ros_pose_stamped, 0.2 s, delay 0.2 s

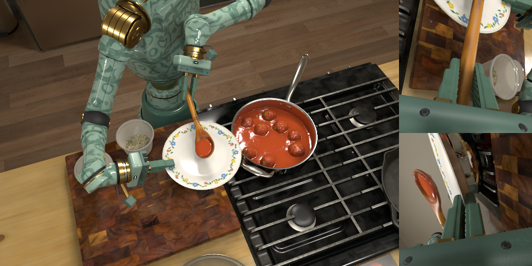R 337 -503 159, 66 68 -31, -22 -22 -95, 3. L 282 -282 190, 19 -75 -64, -69 -56 45, 17. Camera 629 -873 1032, -25 48 -84, 90 44 -1
right_pose: {position: {x: 0.3369, y: -0.5026, z: 0.1589}, orientation: {x: -0.750, y: 0.307, z: -0.218, w: 0.544}}
right_gripper: {position: 0.0032}
left_pose: {position: {x: 0.2822, y: -0.2817, z: 0.1900}, orientation: {x: 0.851, y: -0.306, z: 0.241, w: 0.352}}
left_gripper: {position: 0.0168}

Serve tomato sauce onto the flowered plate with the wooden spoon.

right_pose: {position: {x: 0.3367, y: -0.5023, z: 0.1601}, orientation: {x: -0.746, y: 0.306, z: -0.220, w: 0.549}}
right_gripper: {position: 0.0000}
left_pose: {position: {x: 0.2976, y: -0.2700, z: 0.1876}, orientation: {x: 0.832, y: -0.401, z: 0.295, w: 0.244}}
left_gripper: {position: 0.0000}
